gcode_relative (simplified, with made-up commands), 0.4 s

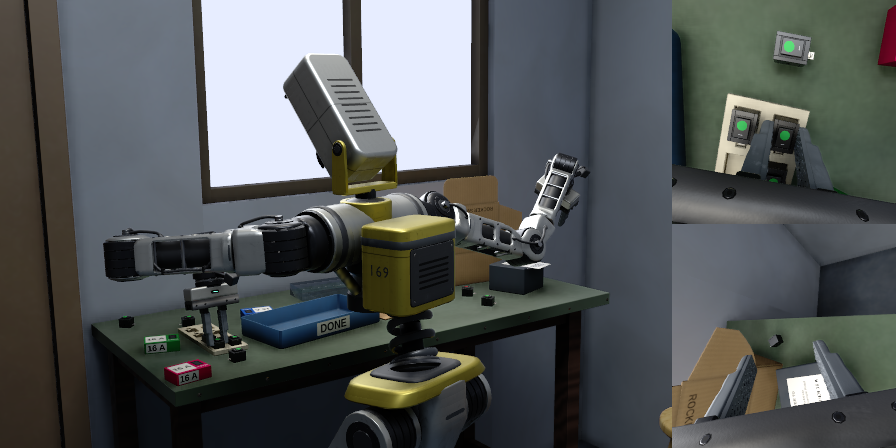R 83 -833 210, 45 -54 -71, -86 -7 -50, 60. L 371 130 28, -20 5 -98, 26 97 0, 23. Base. Camera -998 1183 557, 68 -72 -16, -73 -68 -3

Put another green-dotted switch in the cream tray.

T1 G91 G1 X4.0 Y32.7 Z7.8 A7.8 B-0.3 C-6.7 S49.2
T2 G91 G1 X-0.1 Y-0.8 Z6.3 A0.0 B0.0 C0.0 S37.9
